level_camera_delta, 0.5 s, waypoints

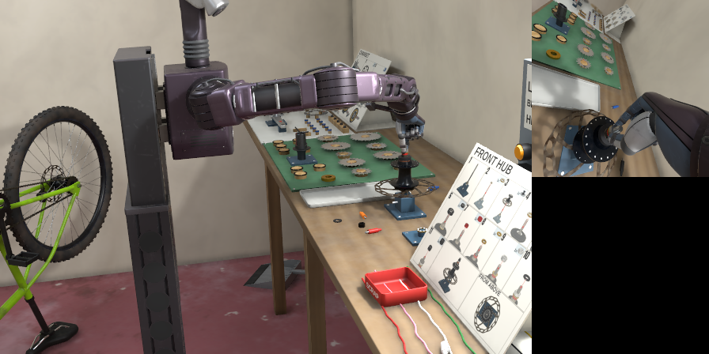R 335 495 1731, 0 100 -1, 43 1 90, 4, tips 14 27 104, 13 50 105, 6 37 53, -8 35 47, -18 35 43. Base. Camera 673, -2 30 95, 100 6 0

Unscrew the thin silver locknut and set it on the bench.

R499500500502435500501t500498500i500502500m500500500r500500500l500501499 B500500500
